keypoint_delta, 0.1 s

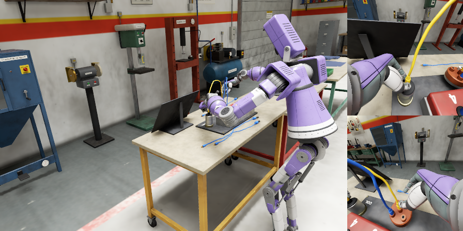R 395 586 2014, -43 76 -49, -76 0 65, 15, tips 15 26 124, 15 68 126, 7 43 74, -10 40 65. L 221 651 1771, 35 81 47, 82 -2 -57, 4, tips 16 -31 124, 16 -55 125, 7 -45 62, -10 -38 58. Base. Camera 791, -2 35 93, 100 7 0

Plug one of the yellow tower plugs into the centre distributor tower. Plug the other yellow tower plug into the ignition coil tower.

R500499500497500504504500498t500500500i500500500m500500500r500500500 L500499501497500502505500496t502480492i503516494m500500500r500499500 B500500500
